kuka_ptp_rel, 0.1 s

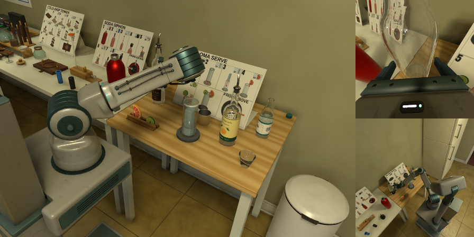R joints 36 71 58 105 -4 -17 116, 702 178 134, 66 58 -47, 66 -75 0, 104. Torso joints 598. Base. Camera -302 -602 774, 69 44 -57, 57 -82 4

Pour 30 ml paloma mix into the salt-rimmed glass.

; hold
